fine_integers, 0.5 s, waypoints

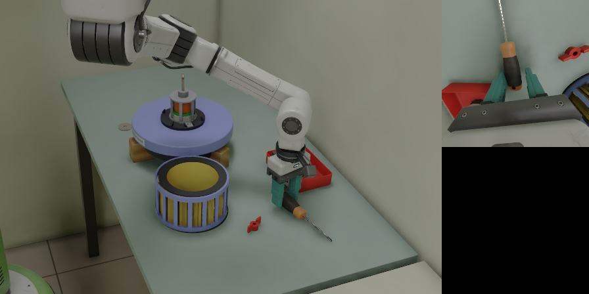R 635 316 29, 0 0 -100, -64 -77 0, 42. Base. Camera 760 -981 998, -18 82 -54, 97 24 3
63546,31591,2941,-29557,10595,33,4227,0,0,0

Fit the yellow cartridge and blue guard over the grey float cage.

59111,28518,11535,-27221,15714,35,4227,24,-4,-1
